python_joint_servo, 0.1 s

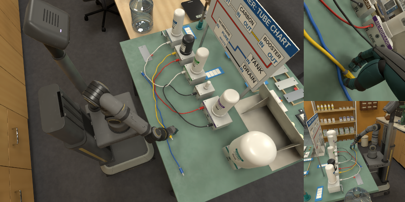R joints 21 -12 -33 141 48 36 -105, 310 -191 14, 6 -13 -99, 98 21 3, 24, tips 12 21 104, 20 58 105, 6 58 105. Torso joints 391. Base. Camera 124 -400 1043, 14 39 -91, 94 -34 0
arm.servo_j([0.360, -0.216, -0.580, 2.461, 0.831, 0.624, -1.840])
arm.gripper.move(0.024)
arm.move_thumb(0.012, 0.021, 0.104)
arm.move_index(0.020, 0.058, 0.105)
arm.move_middle(0.006, 0.058, 0.105)
torso.move(0.391)
base.move(0.000, 0.000, 0.000)

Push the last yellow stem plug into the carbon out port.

arm.servo_j([0.358, -0.214, -0.583, 2.464, 0.837, 0.623, -1.849])
arm.gripper.move(0.021)
arm.move_thumb(0.013, 0.025, 0.104)
arm.move_index(0.020, 0.056, 0.105)
arm.move_middle(0.005, 0.057, 0.105)
